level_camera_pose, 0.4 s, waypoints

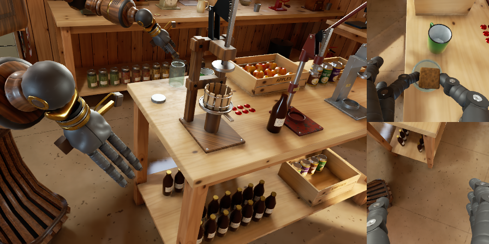R -125 439 482, 27 90 34, 76 1 -64, 126, tips 0 -75 145, 23 74 147, 0 74 147, -23 74 147. L 11 527 1348, 64 74 22, 33 0 -94, 27, tips 0 25 145, 23 -77 145, 0 -19 147, -23 -78 145. Camera 694, 6 56 82, 100 -10 0
R469610370527590534576501436126t500500500i500500500m500500500r500500500 L503632587564574522533500406027t500500500i500500500m500500500r500500500

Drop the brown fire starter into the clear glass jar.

R469610370527590534577501436126 L507635589564574522533500406012t500489497m500517494
